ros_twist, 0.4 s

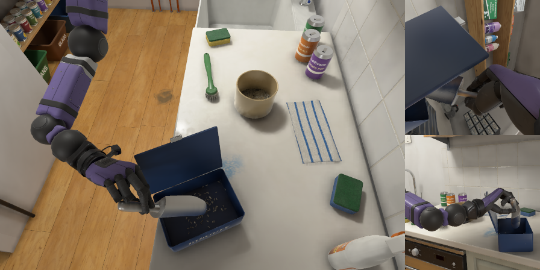R 613 196 197, 68 59 -44, -7 65 76, 10, tips 15 34 122, 23 59 122, 7 59 123, -8 29 64, -17 31 57. Base. Camera 749 343 710, -53 -7 -85, -10 99 -3

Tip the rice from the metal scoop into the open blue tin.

twist: {linear: {x: 0.007, y: 0.002, z: 0.011}, angular: {x: 0.00, y: 0.00, z: 0.00}}
gripper: {position: 0.000}
thumb: {thumb_x: 0.000, thumb_y: 0.000, thumb_z: 0.000}
index: {index_x: 0.000, index_y: 0.000, index_z: 0.000}
middle: {middle_x: 0.000, middle_y: 0.000, middle_z: 0.000}
ring: {ring_x: 0.000, ring_y: 0.000, ring_z: 0.000}
little: {little_x: 0.000, little_y: 0.000, little_z: 0.000}
cmd_vel: {linear: {x: 0.000, y: 0.000}, angular: {z: 0.000}}
